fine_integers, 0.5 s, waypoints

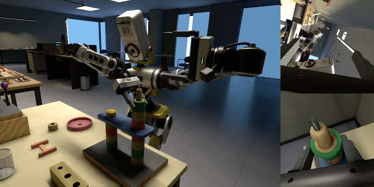R 417 212 302, 25 73 -64, 94 -33 0, 54. L 479 343 499, -1 -100 2, 14 2 99, 110. Base. Camera 972 534 533, -83 -47 -28, -50 87 2
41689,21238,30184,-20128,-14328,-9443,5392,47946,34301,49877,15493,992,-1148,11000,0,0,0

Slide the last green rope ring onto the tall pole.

41694,21233,30207,-20133,-14330,-9446,7187,47948,34280,49915,15490,989,-1151,11000,-2,2,-3
